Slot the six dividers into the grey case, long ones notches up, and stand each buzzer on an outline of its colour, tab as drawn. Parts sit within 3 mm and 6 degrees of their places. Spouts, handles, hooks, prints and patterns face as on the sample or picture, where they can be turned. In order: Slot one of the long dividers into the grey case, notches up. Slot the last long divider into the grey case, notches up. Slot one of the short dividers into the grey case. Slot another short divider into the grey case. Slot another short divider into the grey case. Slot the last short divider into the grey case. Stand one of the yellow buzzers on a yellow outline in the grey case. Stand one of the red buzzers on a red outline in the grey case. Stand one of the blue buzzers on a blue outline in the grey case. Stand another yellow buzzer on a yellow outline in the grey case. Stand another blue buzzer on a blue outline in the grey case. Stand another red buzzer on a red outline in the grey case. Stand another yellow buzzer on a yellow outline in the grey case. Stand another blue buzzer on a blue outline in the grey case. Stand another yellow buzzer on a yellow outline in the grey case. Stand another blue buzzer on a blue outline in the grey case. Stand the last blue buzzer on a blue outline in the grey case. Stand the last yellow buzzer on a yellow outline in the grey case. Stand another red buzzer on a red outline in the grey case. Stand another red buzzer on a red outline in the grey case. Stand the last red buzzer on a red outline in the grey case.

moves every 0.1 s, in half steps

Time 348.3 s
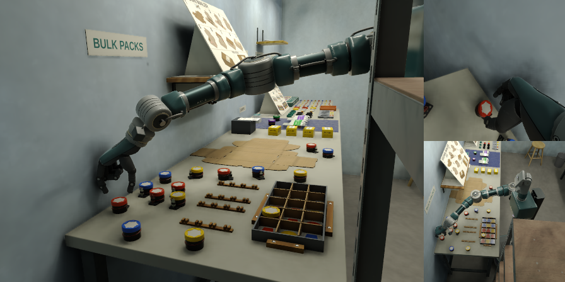C513 R436577443498600504400498499031t515516624i515579626m506543574r490540566l478539559e532509482

R505508496
R505516496
R504520498501500502500
R502518499
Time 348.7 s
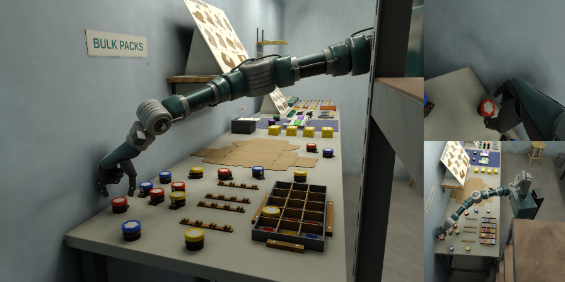C513 R436579443498600504400498499031t515516624i515579626m506543574r490540566l478539559e532510481

R502518499
R504516498
R504512498
R504506498t500503500i500496500
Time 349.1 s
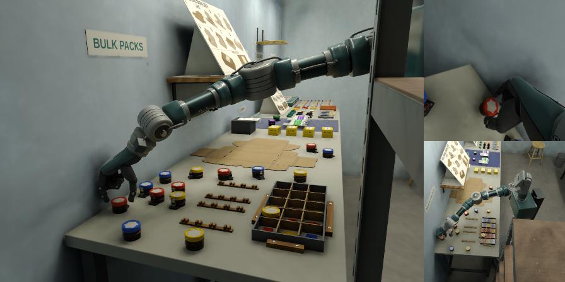C513 R436583443498600504400498499031t515516624i515579626m506543574r490540566l478539559e532512480

R504502498t500505500i500494500
R504500498500502500500
Rt500505500i500494500
Rt500504500i500494500
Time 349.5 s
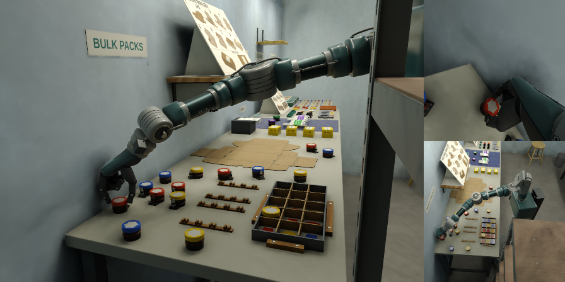C513 R436584443498600504400498500023t515520625i515573626m506543574r490540566l478539559e532513479

Rt500501499i500496499
Rt501507499i501492498m500500499r500500499l501500499
Rt501513498i501487497m500500497r500500497l501500497
Rt502516497i502486497
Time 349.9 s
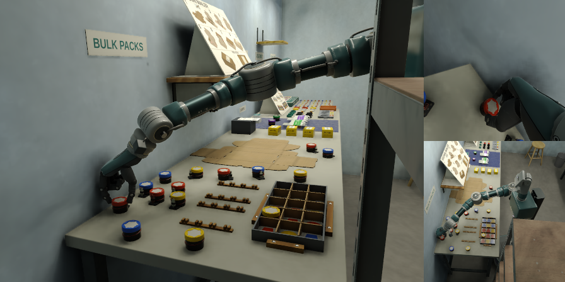C513 R436584443498600504400498500022t515520624i515571625m506543573r490540565l479539558e532513479

R502496499i502486497m500500497r500500497
Rt501515497i502485497m500500497r500500497l501501497
Rm500500497
Rm500500497r500500497
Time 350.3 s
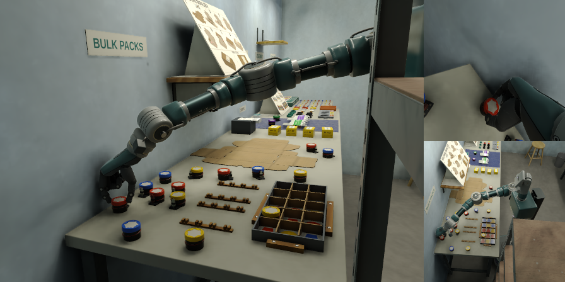C513 R435583443498600504400498500021t515521624i515571625m506543568r490540561l479540555e532513479

Rm500500497r500500497l500500498
hold
R504494498t501513497i502486497m500500497r500501497l500500498
R504486498i501487497l500501498
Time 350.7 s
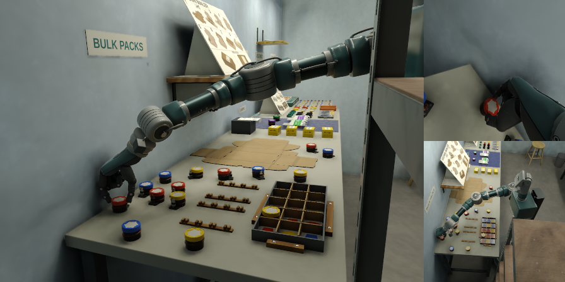C513 R436583443498600504400498500022t515521624i515571625m506543565r490540558l479540552e532512479

R504468498t501511498i501488498m500501498
R505444498i501489498r499501499
R520438491m500501499l500501499
R545446482500502500500m500501499r500501499
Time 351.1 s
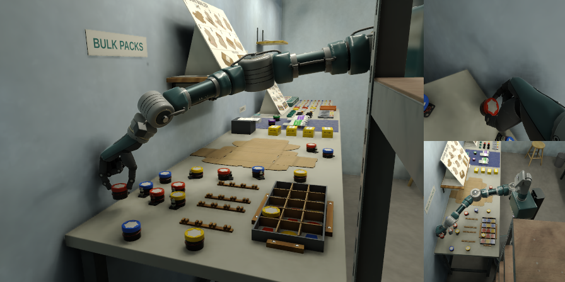C513 R438573442498600504400498500022t515521624i515571626m506544563r490541557l478541551e532507484

R576468468t501510499r500502499
R602484458500504500500i501489498e514484555
R619496453500504500500i501490498
R626500449500504500500
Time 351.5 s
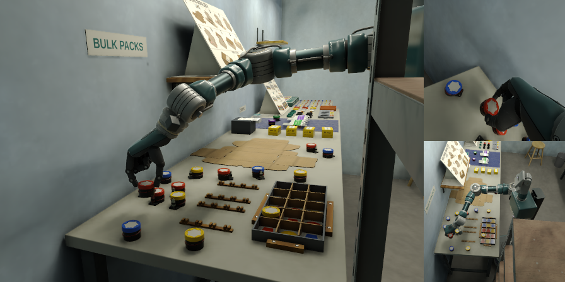C513 R459570434497600504400497502023t515520625i515571626m506545563r490543556l478542550e535502496

R626500448501506497500
R626500448501506497500
R626500448501504497500
R627502447501504497500
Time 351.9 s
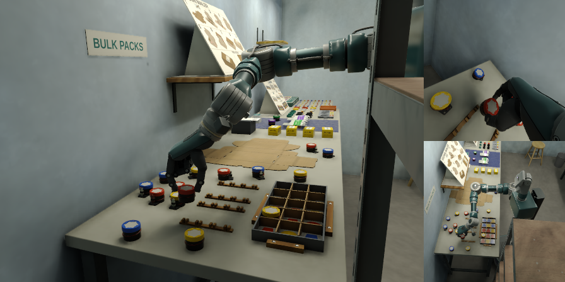C513 R482570425497600505400497506023t515520625i515571626m506545563r490543556l478542550e536501498

R627502447499504498500
R627502447499504498500
R626502448501504497500
R624502448501506497500
